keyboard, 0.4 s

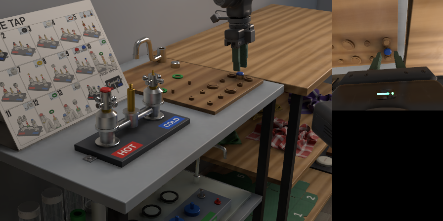R 238 491 1491, 9 99 -6, 57 0 82, 36. Base. Camera 546, 1 40 92, 100 -1 0

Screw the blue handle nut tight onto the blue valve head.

> d1 f7 s1 q1
